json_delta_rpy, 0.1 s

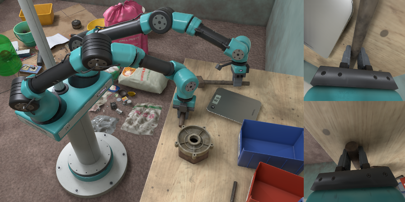R 666 101 15, 5 -14 -99, 96 30 1, 24. L 815 400 32, 18 -26 -95, -43 85 -31, 21. Camera 966 -640 1016, -35 56 -75, 86 50 -3

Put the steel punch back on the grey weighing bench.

{"right": {"position": {"x": 0.0, "y": -0.1, "z": 0.0}, "grip": 0.00}, "left": {"position": {"x": 1.0, "y": -1.0, "z": -3.3}, "rotation": {"roll": 3.0, "pitch": 2.0, "yaw": 0.1}, "grip": 0.00}}
